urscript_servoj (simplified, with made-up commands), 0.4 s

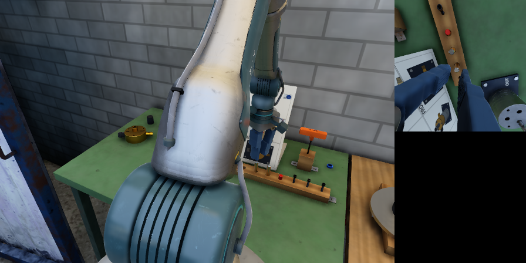R joints -2 41 107 1 33 -55, 563 20 96, -1 1 -100, -84 55 1, 20. Torso joints 253. Base. Camera -130 -104 601, 77 37 -52, 43 -90 -2
servoj([-0.0345, 0.7125, 1.8589, 0.0151, 0.5754, -0.9668])
rq_move(198)
set_torso([0.253])
set_base([0.000, 0.000, 0.0000])

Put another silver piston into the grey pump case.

servoj([-0.0345, 0.7327, 1.8590, -0.0027, 0.5467, -0.9692])
